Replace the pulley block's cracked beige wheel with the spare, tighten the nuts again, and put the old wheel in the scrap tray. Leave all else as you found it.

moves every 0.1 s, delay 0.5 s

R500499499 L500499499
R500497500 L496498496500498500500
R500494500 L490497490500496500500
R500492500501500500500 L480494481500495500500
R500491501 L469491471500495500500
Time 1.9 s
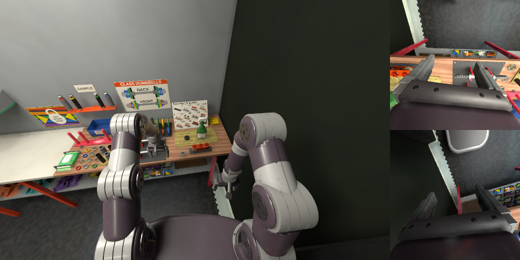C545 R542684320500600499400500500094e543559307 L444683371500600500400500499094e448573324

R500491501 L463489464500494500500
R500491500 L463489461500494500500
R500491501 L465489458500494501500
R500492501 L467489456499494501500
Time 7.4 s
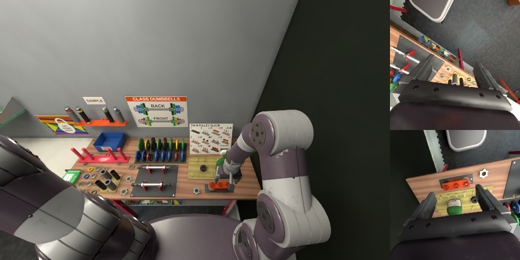C545 R542670323500600500400500500094e544549297 L400662285500600500410500457094e428542271

R500513500e500514499 L500513500e501514499
R500519499e500519500 L500518500e500519500
R501524499e500523504 L501523499e496522502
R501524500e500523504 L501524499e496522502
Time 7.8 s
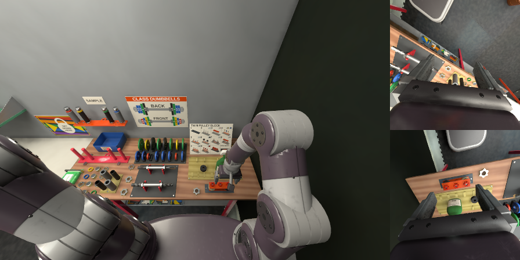C545 R542670323500600500400500500094e544549296 L400662285500600500410500457094e428542270

R500520500e500520500 L500520500e500521500
R500520499e500521500 L501520500e500521500
R501520499e500521500 L501520499e500520500
R501519500e500520499 L501519499e501520499
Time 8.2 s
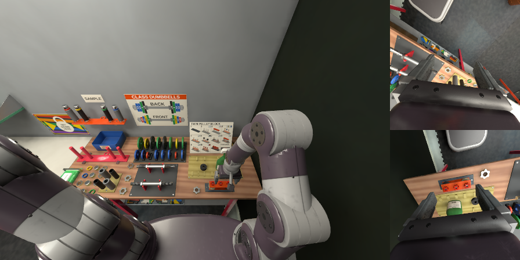C545 R542670323500600500400500500094e544549297 L400663285501600500410500457094e428542271

R501520500e500521499 L501519499e501520499
R501520499e500521500 L501519499e501520500
R501519499e500519500 L500519500e500520500
R500519500e500520500 L500519500e500520500
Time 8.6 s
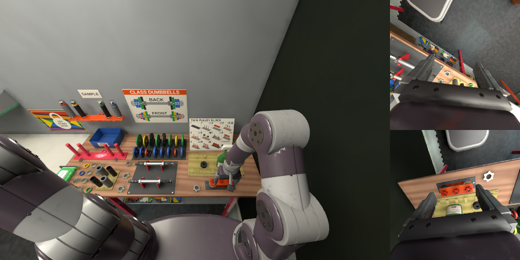C545 R542672323500600500400500500094e544550298 L400664285501600500410500457094e427543271

R500516500e500518497 L501516499e503518499
R501511499e501514494 L501510499e506514497
R501504499 Le504507498
L501500499
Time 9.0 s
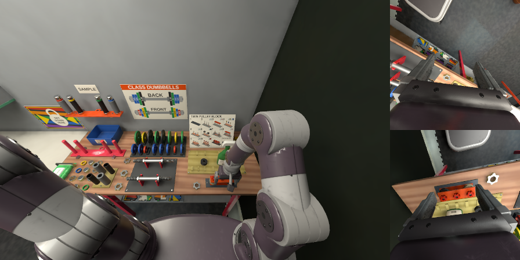C545 R542672323500600500400500500094e544550298 L400664285501600500410500457094e427543271

hold
hold
L500500500
R501501501500502500460
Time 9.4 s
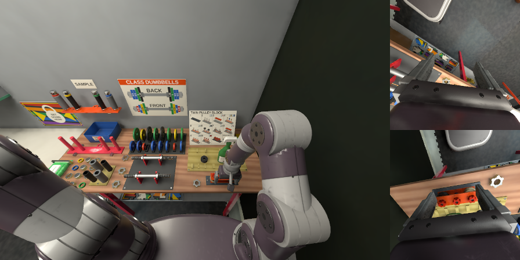C545 R542670323500600500400500500094e544549296 L400662285500600500410500457094e428542270

R501503505500509500460
R501505511500516500460
R502510521500519500479
R502514527500519501500
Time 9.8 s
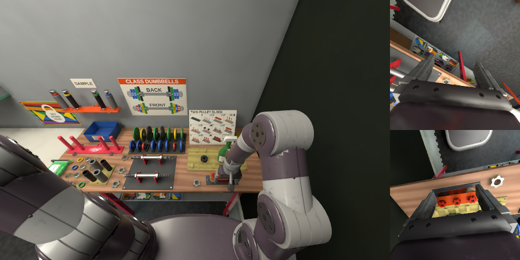C545 R542670323500600500400500500094e544549296 L400662285500600500410500457094e428542270

R502516524500519501500
R502516517501519500500
R501513509501519500500
R500509503500522500500
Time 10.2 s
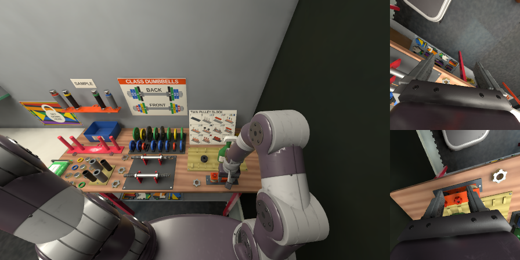C545 R542671326500600500401500513048e544551299 L400662285500600500410500457094e428542271

R501505500500533500500
R501501500501544500500
R500499500501549500500
R500499499500550500500
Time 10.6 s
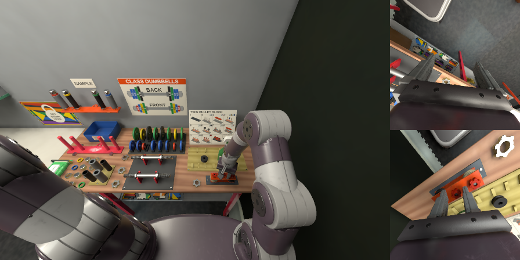C545 R543678336500600499409500541037e544558308 L400662285500600500410500457094e428542270

R501500499500551500500
R501500499500551500500
R500499499500550501500
R500499499501550501500
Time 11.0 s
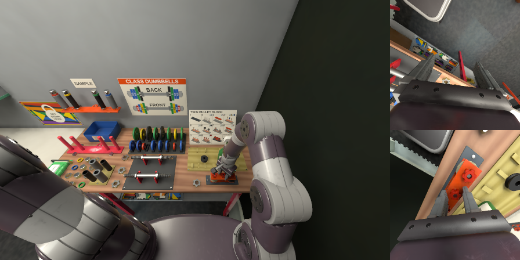C545 R543681337500600500440500580037e544560310 L400662285500600500410500457094e428542270

R501500499500550500500
R501500499500547500500
R501499500500534500500
R500499500500520500500
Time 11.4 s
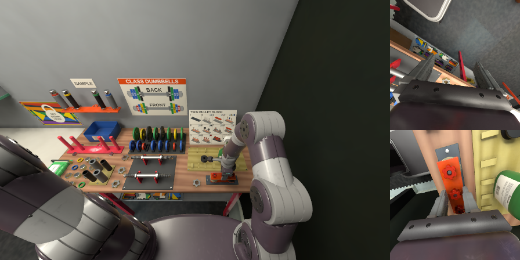C545 R543681337500600499514500599037e544560310 L400662285500600500410500457094e428542270

R500500499500509500500
hold
hold
hold
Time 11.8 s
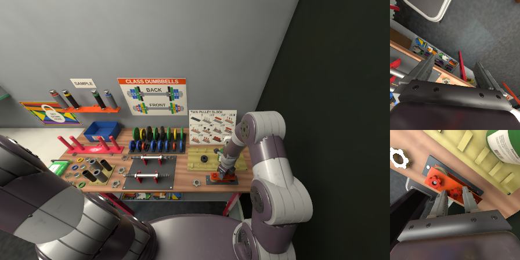C545 R543681337500600500577500563037e544560310 L400662285500600500410500457094e428542270

hold
R501500500
R501501501500500500463
hold
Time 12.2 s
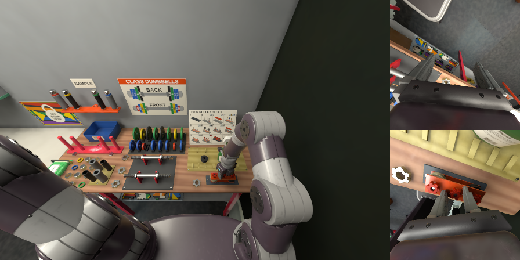C545 R543681337500600500588500548037e544560310 L400662285500600500410500457094e428542270

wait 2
R501499499500498500500
R501499499500488500500
R501499499500476500500
R501499499500462500500
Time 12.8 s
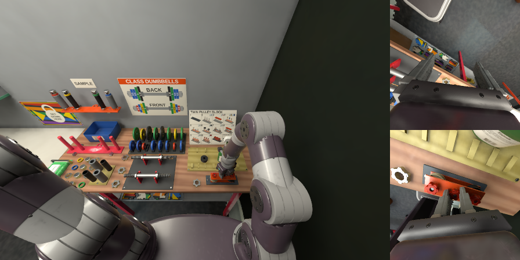C545 R543681338500600500588500548024e544560311 L400662285500600500410500457094e428542270

R501499499500451500500
R501499499500446500500
R501499499501445500500
R501499499501445500500
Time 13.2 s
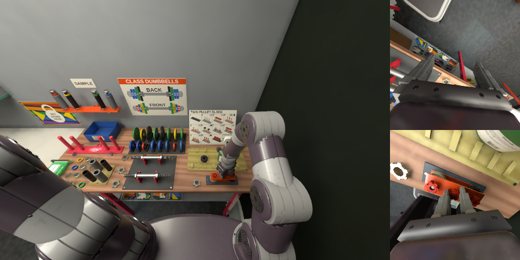C545 R543681337500600500581500558024e544560311 L400662285501600500410500457094e428542270

R501499500500445499500
R500499500500445499500
R501499500500445500500
R501499500500445500500
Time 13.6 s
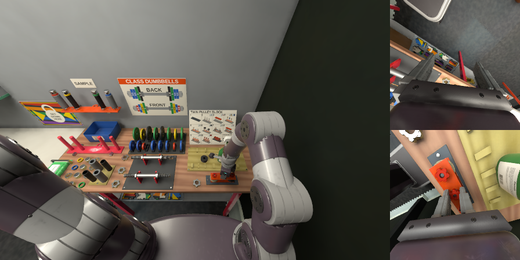C545 R543681337500600500520500598024e545560310 L400662285501600500410500457094e428542270

R501499500501446500500
R500499500501446500500
R500499500501445500500
R500499500501445500500
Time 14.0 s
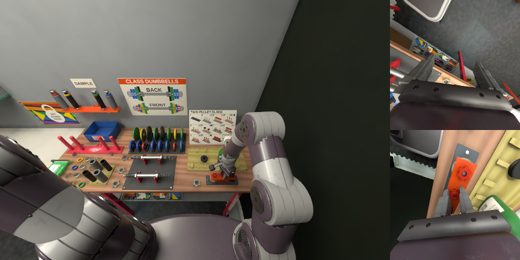C545 R543681337500600500440500580024e544560310 L400662285500600500410500457094e428542270

R500499500501446500500
R500499500500445500500
R500499500500445500500
R500499500501446500500
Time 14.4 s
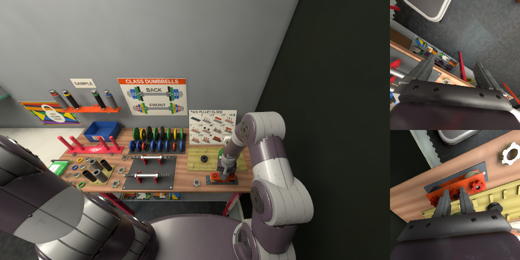C545 R543681337500600499400500510024e544560310 L400662285500600500410500457094e428542270

R500499499501445500500
R500499499500445500500
R500499500500445500500
R500499499500445501500
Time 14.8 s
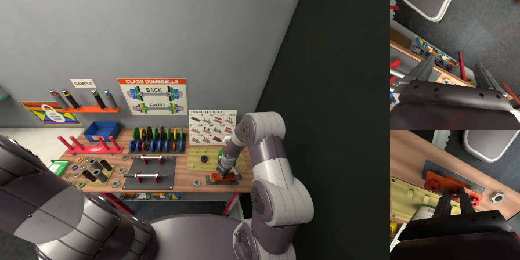C545 R543681337500600499426500432024e544561310 L400662285500600500410500457094e428542270

R500499499500446501500
R500499499500446500500
R500499499500450500500
R500499499500469500500
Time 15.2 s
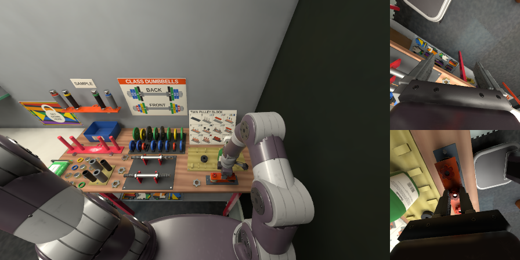C545 R543681337501600500501500400024e544560310 L400662285500600500410500457094e428542270

hold
hold
R500499499500500501500
hold
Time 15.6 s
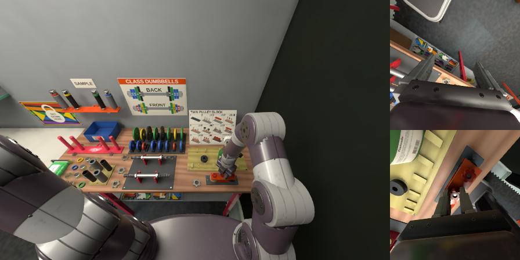C545 R543681337500600500575499433024e544560310 L400662285500600500410500457094e428542270

hold
hold
hold
R500499499500511500511
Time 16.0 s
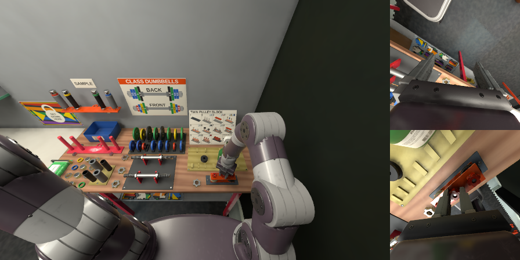C545 R543681337500600500585500448024e544560310 L400662285500600500410500457094e428542270

R500499499500524500500
R500499499500538501500
R501500499500549501500
R501500500500553500500
R501499500500554500500e499499504 Le501500500
R500499499500554500500
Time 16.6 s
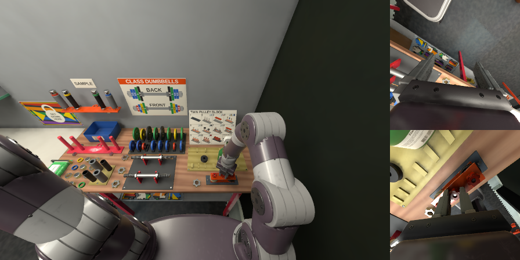C545 R543681337500600500582500442033e544560310 L400662285500600500410500457094e428542270

R500500498500554500500
R500500499500553501500
R501499500500554501500
R501499500500554500500
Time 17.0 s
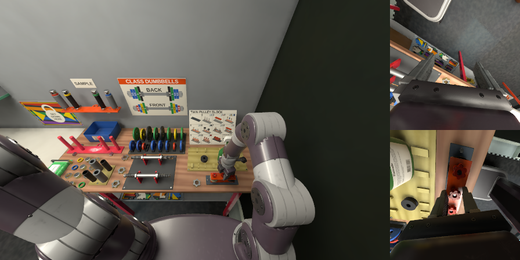C545 R543681337500600500526500404035e544560310 L400662285500600500410500457094e428542270

R501500499500554500500
R500500499500555501500
R500499499500555501500
R501499499500553500500
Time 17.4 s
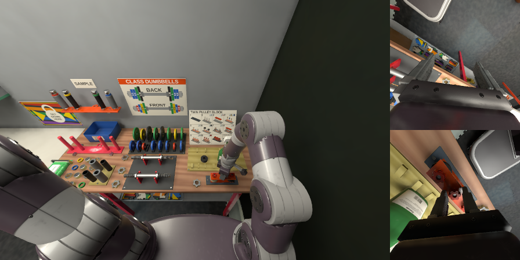C545 R543681337500600500447500415035e544560310 L400663285501600500410500457094e428543270

R501499499500553500500
R500499500500554501500
R500500500500554501500
R501500499500554500500
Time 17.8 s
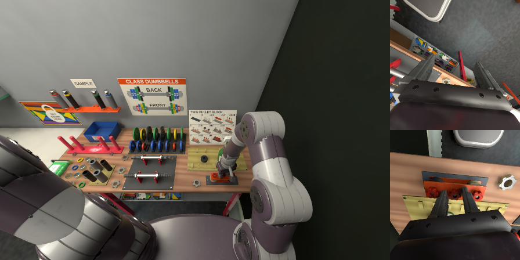C545 R543681337500600500401500483035e544560310 L400663285500600500410500457094e428543270

R501499499500555500500
R500499499500554501500
R500499499500553501500
R501499500500553500500
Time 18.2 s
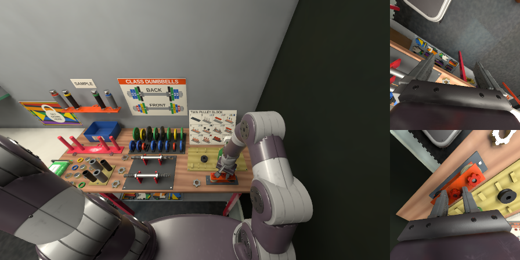C545 R543681338500600500420500561035e544560310 L400663285500600500410500457094e428543270

R501500500500553500500
R500500499500555500500
R500499499500552500500
R501499499500534500500
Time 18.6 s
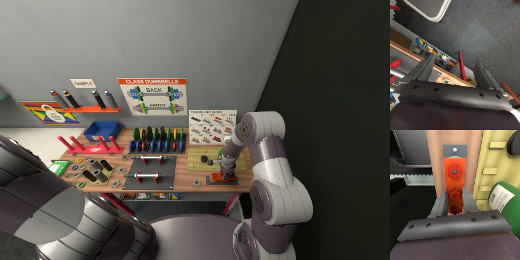C545 R543681337500600500492500600035e544560310 L400663285500600500410500457094e428543270

R501500499500517500500
hold
R500499500
R500499500501500500500
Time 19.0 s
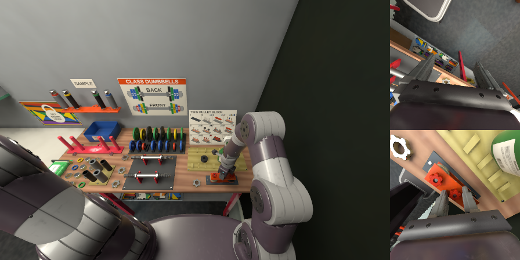C545 R543681337500600500568500573035e544560310 L400663285500600500410500457094e428543270

hold
R501499499500500500500
hold
R501500499500500500465
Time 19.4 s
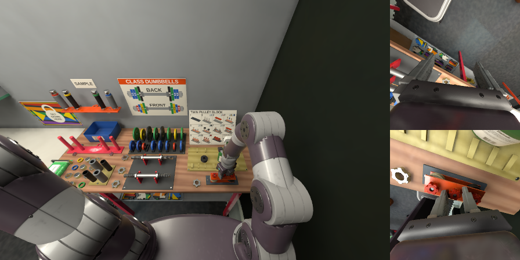C545 R543681337500600499589500546035e544560310 L400663285500600500410500457094e428543270

R500500499
hold
hold
R500499499500498501500
R500499499500488501500
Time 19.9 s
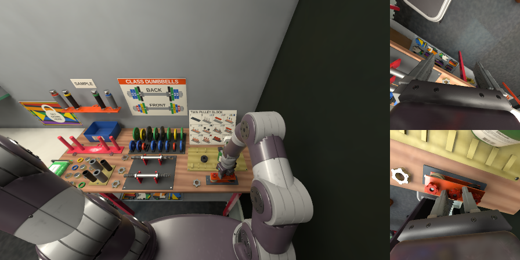C545 R543681337500600500589500546035e544560310 L400663285500600500410500457094e428543270

R500499499500476500500
R500499499500462500500
R500499499500451500500
R500499499500447500500
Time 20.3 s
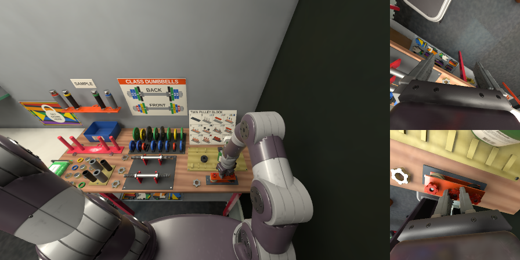C545 R543681337500600500589500546024e544560310 L400663285500600500410500457094e428543270

R500499499500446500500
R500499499500446500500
R500499499500446500500
R500499499500445500500
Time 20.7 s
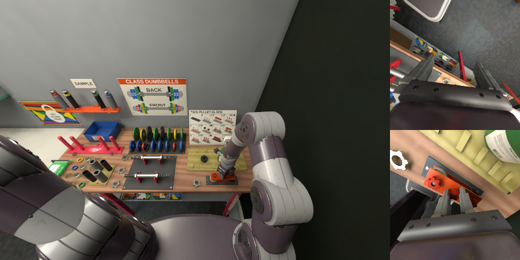C545 R543681337500600500567500575024e544560310 L400663285500600500410500457094e428543270

R501499499500445500500
R501499499500445500500
R500499499500445499500
R500499499500446499500
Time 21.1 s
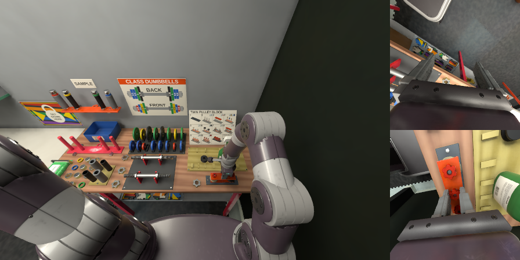C545 R543681337500600500491500600024e544560310 L400663285500600500410500457094e428543270

R501499500500445500500
R501499500500446500500
R500499499501445499500
R500499499501445499500
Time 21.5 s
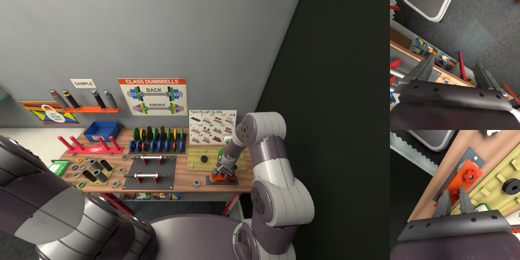C545 R543681337499600500419499559024e545560310 L400663285501600500410500457094e428543270

R501499500500445500500
R501499500500446500500
R501499500501446500500
R500499500501445500500
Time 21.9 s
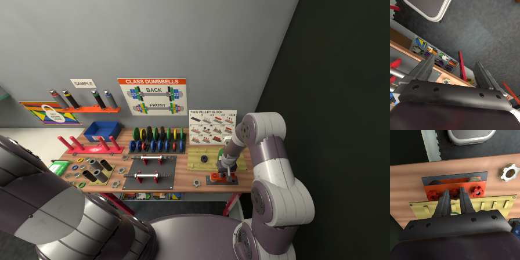C545 R543681337499600499402499480024e545561310 L400663285500600500410500457094e428543270

R500499500501445500500e499498503 Le501500500
R500499500501445500500
R500499500500446500500
R500499500501446500500
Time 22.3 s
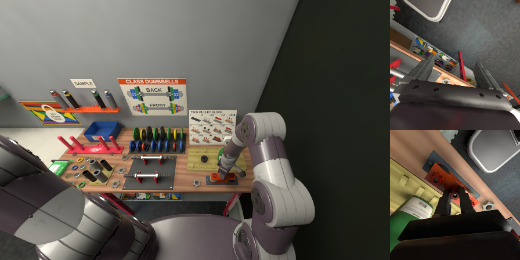C545 R543681337500600499449499414024e544561310 L400663285500600500410500457094e428543270

R500499499501449501500
R501499500501469501500
R500499500500489500500
hold
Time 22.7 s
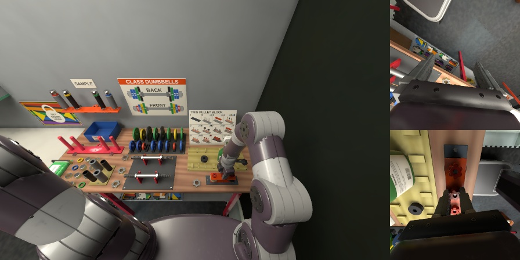C545 R543681337500600500531500405024e544560311 L400663285500600500410500457094e428543270

hold
R501499499501511501511
R501499499501524501500
R500499499500538501500
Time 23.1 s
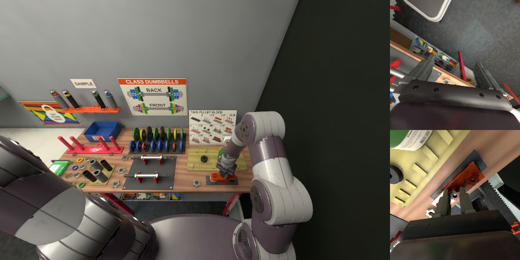C545 R543681337500600500584500445024e544560310 L400663285500600500410500457094e428543270

R500500499500549500500
R500500499500554500500
R500499499500554501500
R501499500500553501500
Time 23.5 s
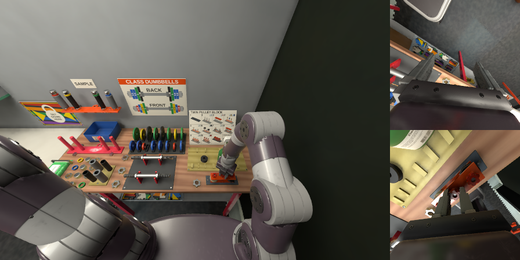C545 R543681337500600500581500441035e544560310 L400663285500600500410500457094e428543270

R501500500500554500500
R501500499500554500500
R500499499500554500500
R500499499500554501500
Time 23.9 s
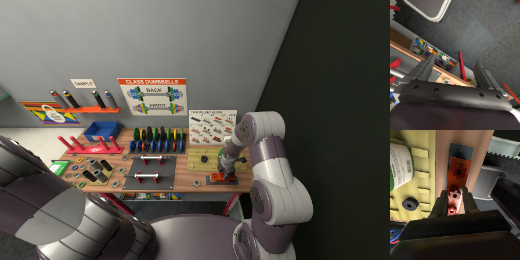C545 R543681337500600500525500403035e544560310 L400663285500600500410500457094e428543270

R501499499500554501500
R501499499499554500500
R500500500499554500500
R500500500500553501500
